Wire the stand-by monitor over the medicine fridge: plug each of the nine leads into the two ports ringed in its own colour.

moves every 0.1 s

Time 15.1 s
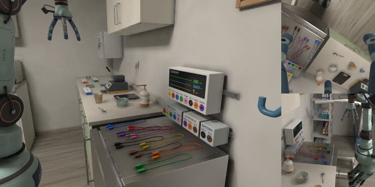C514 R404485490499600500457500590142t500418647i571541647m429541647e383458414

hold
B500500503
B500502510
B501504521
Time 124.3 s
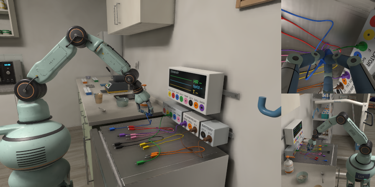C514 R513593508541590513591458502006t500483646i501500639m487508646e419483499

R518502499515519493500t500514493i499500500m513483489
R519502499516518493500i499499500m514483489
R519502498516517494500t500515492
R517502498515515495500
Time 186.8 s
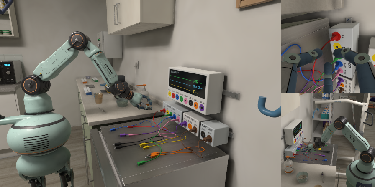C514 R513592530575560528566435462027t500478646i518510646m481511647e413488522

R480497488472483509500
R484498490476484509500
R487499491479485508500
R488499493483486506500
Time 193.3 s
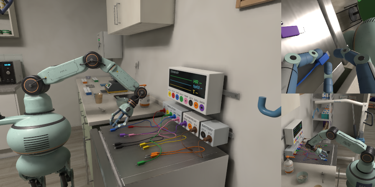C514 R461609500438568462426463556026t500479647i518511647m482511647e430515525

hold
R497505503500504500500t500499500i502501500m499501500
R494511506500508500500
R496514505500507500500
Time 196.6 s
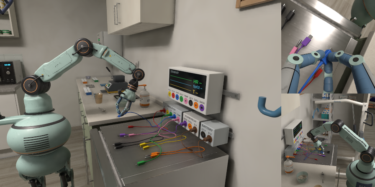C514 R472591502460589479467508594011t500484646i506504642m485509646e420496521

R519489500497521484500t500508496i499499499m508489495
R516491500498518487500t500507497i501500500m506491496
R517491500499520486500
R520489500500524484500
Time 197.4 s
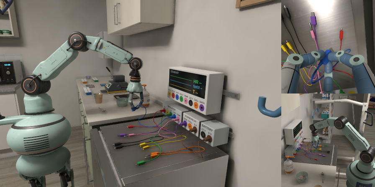C514 R492581502496600495547506588012t500484646i507504642m485509646e414488516

R524487499508530485500t500510496i495497498m510487493
R524487500510530486500t500511494i494497496m512486491
R524487500511531486500t500513494i494497496m514485490
R525487499512531486500t500514493i495497496m515484489
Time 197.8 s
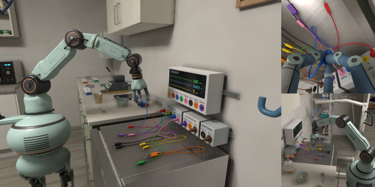C514 R502576502515599504577485562008t500484646i503501640m486509646e411486514

R524488500514529488500i497498498
R522489500515527489500
R519491500513523491500
R515492500512518493500
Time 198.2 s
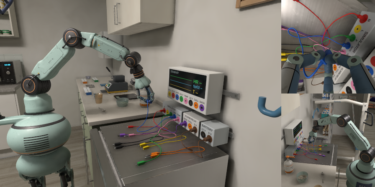C514 R513570503537592513591461514007t500485646i501501639m486509646e410485512

R517492500514519493500
R520491499517523492500t500510496i504502503m510487493
R523490500520524492500t500510495i503502502m511486492
R525489501523525492500t500512494i501500501m512485491
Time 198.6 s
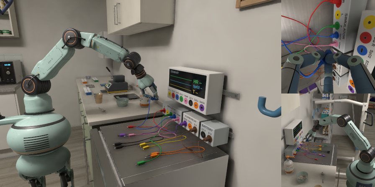C514 R521567503550584519586454480008t500484646i502501640m486509646e411485509

R527491501525524492500t500513493i495497497m514484490
R529493501525522492500t500514493i494497496m515483489
R529498503521516493500
R527504505516511493500i497498498
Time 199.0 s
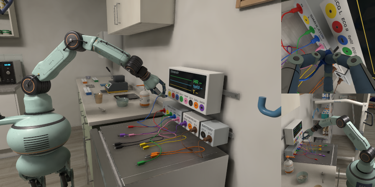C514 R534563503566570527567461437007t500485646i502501639m486509646e414490507

R522507504510506495500
R516508502505502497500
R509505501t500512494i501501501m512484491
Rt500510495i504503503m510486493
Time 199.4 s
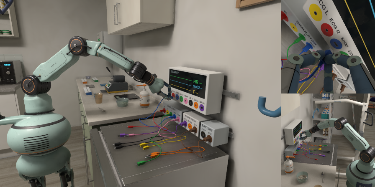C514 R542566505572562530559466427006t500484646i501501639m486509646e419496506

hold
Rm510486492
Rt500506497i504502502m507491496
hold
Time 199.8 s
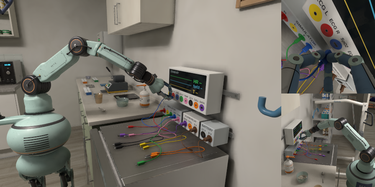C514 R543566505573562530559466427010t500484646i505503642m485509647e419496506

hold
Rt500507497i501500500m507491495
hold
R501500500
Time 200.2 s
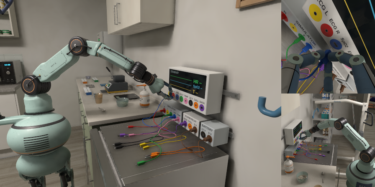C514 R543566505573562530559466427012t500484646i507504643m485509647e419496506

R504500501
R508501503
R510501504
R509501504
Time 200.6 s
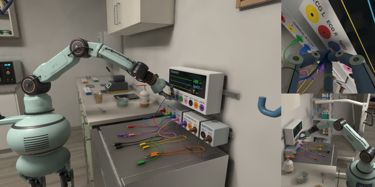C514 R546566506572562530559466427012t500484646i507504642m485509647e421498506

R506501503
R504502501
R503502500
R503502500
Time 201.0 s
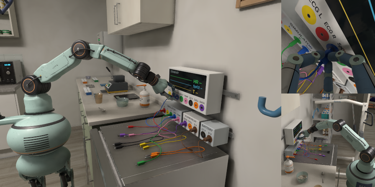C514 R548566506573562530559466427012t500484646i507504642m485509647e422500506

hold
R502499501500500499500
R501499501501500496500
R501499501502500493500i499500500m508490495
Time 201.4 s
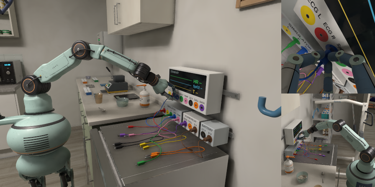C514 R548566507574560530558465427012t500484646i507504642m485509647e422500506

Rt500509496i497499499m510489494
R501500500501500498500t500507497i499500500m508491495
Rt500509496i498499499m510490494
Rt500510495i497498498m512489492
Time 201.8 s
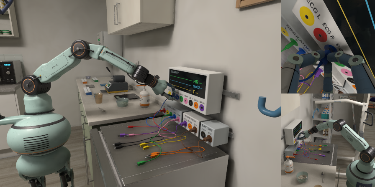C514 R548566506577556531557464426011t500484646i506503642m485508647e422500506

Rt500511495i495497497m514488491
Rt500513494i494497496m516487490
Rt500516491i492495494m520484486
R501499500t500519489i491494492m523482483
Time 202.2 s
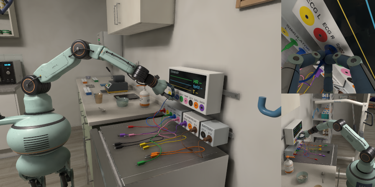C514 R548566506577556531557464426006t500485646i501501639m486509646e422500506

R500498500t500520489m523481482
R500498500i492495494m523481482
Rt500517491i496498498m520483485
R502500501t500514493i500501501m516485489
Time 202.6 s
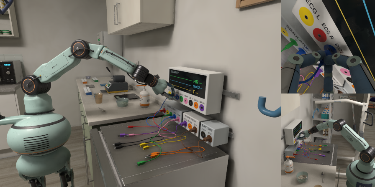C514 R548566506577556531557464426006t500485646i500500637m486509646e422499506

R503500501
R504501502t500516491i498499499m519483486
R505501502t500518490i495497497m521482484
R506501502t500520489i493496495m523481482
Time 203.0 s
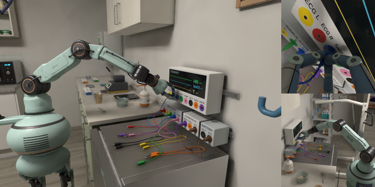C514 R549566507577556531557464426005t500485645i500500638m486509646e422500506

R506501503
R506502503
hold
hold
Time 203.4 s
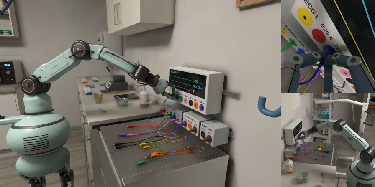C514 R549566507576556531557464426005t500485645i500500638m486509646e423501506

R505501502
hold
hold
R503501501t500518490i495498497m521481484
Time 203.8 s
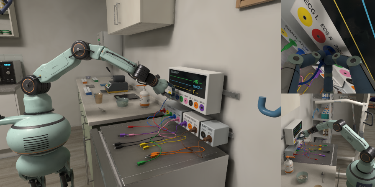C514 R549566507576556531557464426005t500485645i500500638m486509646e423501506

R500500500t500513493i497499499m516488490
Rt500505498i499499499m505495497
Rt500499500i501500500m499500500
Rt500497500i503501500m497501500
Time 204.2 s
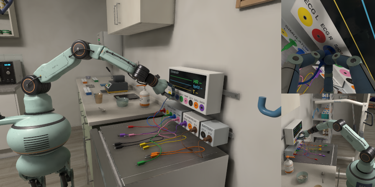C514 R549565507577556531557464426008t500483646i500500638m485510646e422500506

Rt500496500i504502501m496501500
hold
Rt500498500i502502500m498501500
Ri508505503
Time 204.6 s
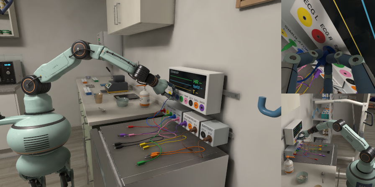C514 R549566507577556531557464426014t500480646i504502639m482511646e422500506

R498500499t500499500i511507505
R492503497498499498500t500498500i512507506m499500500
R487505495496498496500t500498501i509505505
R491503496i506503503
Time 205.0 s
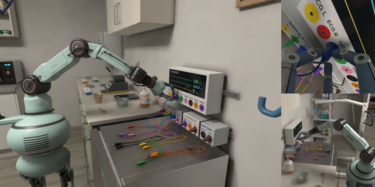C514 R546567505578554531557459428026t500478646i516509645m481511646e421498506

Ri504502502
R500501500499500500500
Rt500505500i497498501m504498500
hold
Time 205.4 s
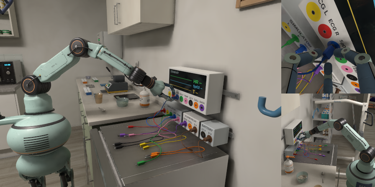C514 R545567505578555530557458429027t500478647i518511646m481511646e420497506

Rt500506500
Rt500506500i495497500m504498500
Rt500505500i495497500m504498500
Rt500506500i495497500m504498500
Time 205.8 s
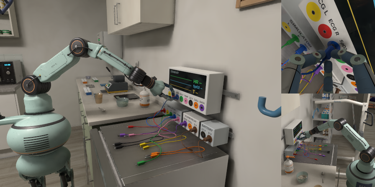C514 R545567505578555530557458429015t500485647i513507647m486508647e420497506

Rt500500499i496498500m504498500
Rm504497500
Rt500504498i496498498m504498498
Rt500508498i493496496m506496496
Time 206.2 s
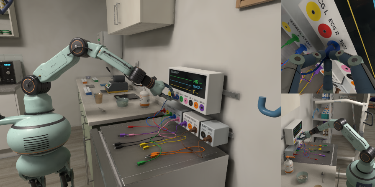C514 R545567505578555530557458429009t500486646i509505647m489506647e420497506

Rt500508498
R502499501
R504499502
hold
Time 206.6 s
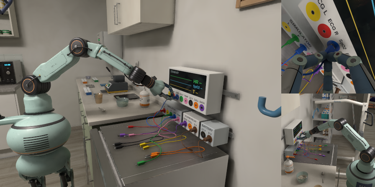C514 R545566505578555530557458429003t500490646i505503644m489506646e420497506

hold
hold
R501500501
R500500501
R502501501
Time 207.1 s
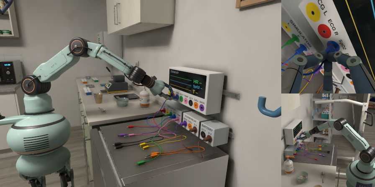C514 R545566505578555530557458429003t500490646i505503644m489506645e420497506

R505501502
R507501503
R509502505
R510502505
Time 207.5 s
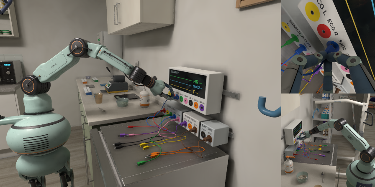C514 R546567505578555530557458429003t500489646i504503644m489505645e421498506

R510502505
R508501504
hold
hold
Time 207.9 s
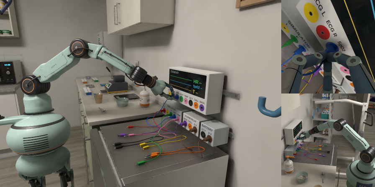C514 R547566506578555530557459429003t500489646i504503644m489505645e421499506

R503501502
R500500500500500500500i499499499
R499500500t500501499i503502500m502500499
R500500500t500493500i510506502m496503500
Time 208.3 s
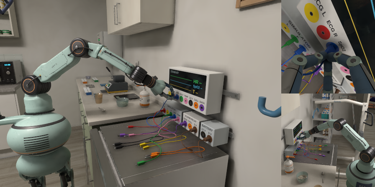C514 R546566506578555530557459429003t500490646i505503644m489506645e421497506

Rt500488501i515508503m491505501
Rt500487501m491506502
Rt500492500
Rt500497500
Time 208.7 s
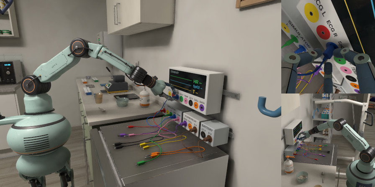C514 R546566506578555530557459429028t500477647i518510647m481511647e421498506

hold
R499499500m499500500
R497492499
R492485497499499501500i498499499m501499499
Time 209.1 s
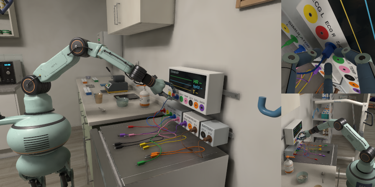C514 R545564505578555530557458429030t500476647i520511647m480512647e420497506

R482481492496498503500t500505498i493496497m507496497
R473482489491496505500t500501500i499499500m501499500
R470490489483490506500t500507497i491495496m509495496
R472500490476484508500t500512495i485492492m515491492
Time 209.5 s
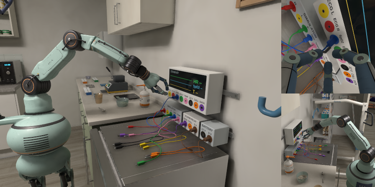C514 R534559501570566527567451445018t500481645i514508645m486508645e413488506

R475507490473480509500t500500501i503502501m498501501
R478511491472477509500
R480512492474476509500i511506505
R480513493476475510500
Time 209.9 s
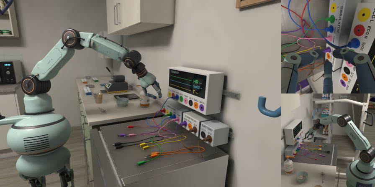C514 R524564497553583519585448493024t500480647i517510646m483510646e411486507

R481514494477474510500
R482514494479473511500
R482513494481472512500
R483513494483472512500
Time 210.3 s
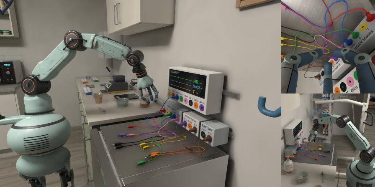C514 R516569495535593511586464537025t500479647i518510646m482510646e413488508

R483514494484471513500
R483514494486471513500
R485513495489475512500
R488509497492481510500
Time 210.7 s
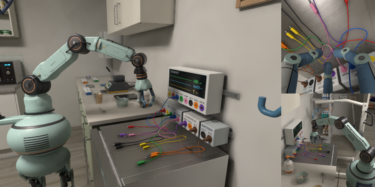C514 R508575491513599500563492577025t500479647i518510646m482510646e417492509

R493505498496489506500
hold
hold
hold
B497500500
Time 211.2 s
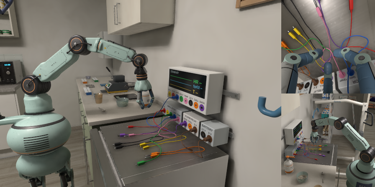C514 R506576491510600499558495581025t500479647i518510646m482510646e418494509

B488500500
B476500500
B464500501
B454500501
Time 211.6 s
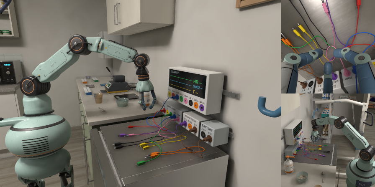C514 R510576483510600499558495581025t500479647i518510646m482510646e421494500

B446500501
B440500500
B437500500
B436500501
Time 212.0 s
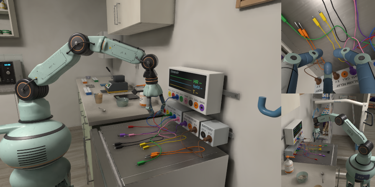C514 R519576459510600499558495581025t500479647i518510646m482510646e431494476

B439500501
B442500501
B450500500
B459500500
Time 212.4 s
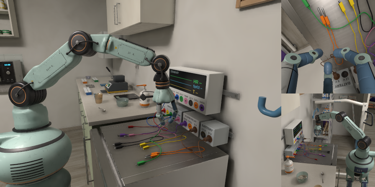C514 R529576435510600499558495581025t500479647i518510646m482510646e440494453

B470500500
B481500501
hold
hold
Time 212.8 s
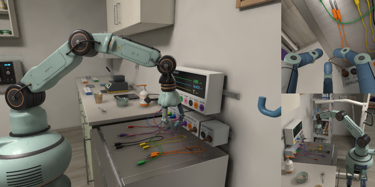C514 R532576427509600499558495581025t500479647i518510646m482510646e443494444

R498500502499499501500 B500500500
R494504498498492505500
R491509494496483509500
R486513494494476513500
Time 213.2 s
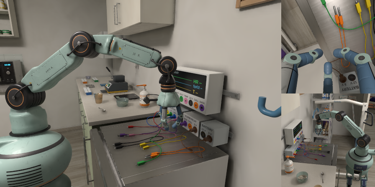C514 R530578426503600497547501588025t500479647i518510646m482510646e445496444

R481514495494471517500
R480515494496470519500
R480516493497470520500
R480517492499470521500
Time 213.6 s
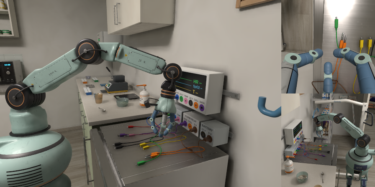C514 R520584423480597486502514599025t500479647i518510646m482510646e450503445

R481516493501471522500
R481517494503471522500
R481518494504472523500
R481520493506474524500
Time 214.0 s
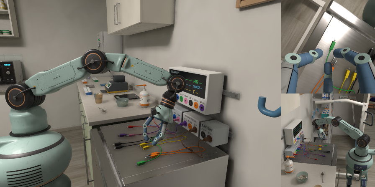C514 R511591420457587476456503590025t500479647i518510646m482510646e455514446

R482522494508475524500
R485525495509478522500
R489528497508481520500
R494529498506486516500
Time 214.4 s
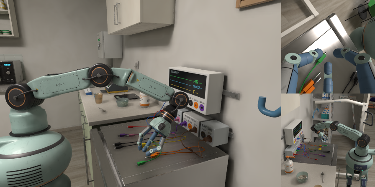C514 R505600417441575470434477571025t500479647i518510646m482510646e460529446

R498526499505491511500
R500516500
R500505501501499501500
hold
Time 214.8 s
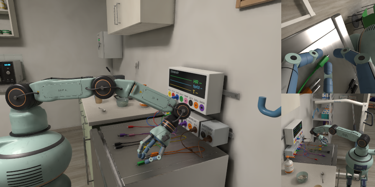C514 R504609417435568467430464561025t500479647i518510646m482510646e462539446

R500500500
hold
hold
R498505507t500501500
R496511514t500504498i496498498m504498498
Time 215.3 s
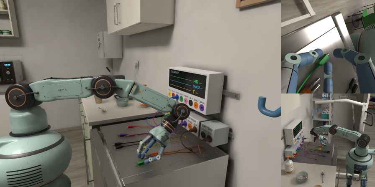C514 R503610418435569467430463561025t500479647i518510646m482510646e462539447

R497515512t500502500i498499500m501499500
R499515504t500503499i496498499m504498499
R501510500t500503501i499499501m502499501
R502504500t500504501i497499501m503499501
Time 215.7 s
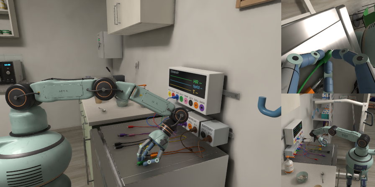C514 R503615421435568467430464562018t500484646i515508646m485509646e463542448

Ri498499501m503499501
R500501500t500503500i497498500m504498500
Rt500501499i499499499m502498499
R500499500t500505497i495497497m506495496
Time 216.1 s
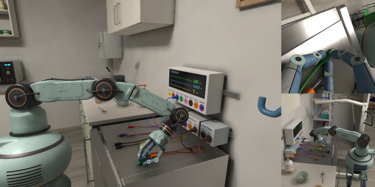C514 R503615421435569467430464562013t500486647i513507646m487509647e463542448

R500493500t500508496i491495495m510492494
R500486500t500507497i494496496m507494495
R500483500t500503499i499500500m503496498
R500484500m502495498
